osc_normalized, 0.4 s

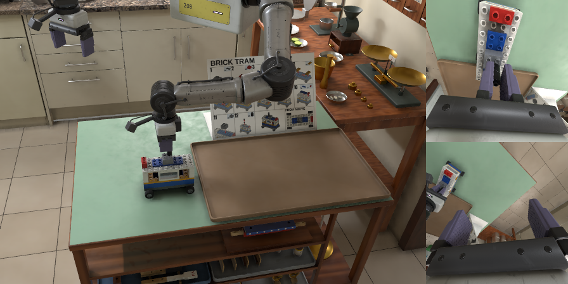R 593 -140 437, 0 0 -100, 0 -100 0, 94. L 555 134 166, 0 0 -100, -76 -65 0, 14. Base. Camera 1385 711 958, -71 -36 -61, -47 88 4

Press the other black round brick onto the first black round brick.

[0.000, 0.000, 0.000, 0.000, 0.000, 0.000, -1.00, 0.000, 0.000, 0.000, 0.000, 0.000, 0.000, -0.07, 0.000, 0.000, 0.000]
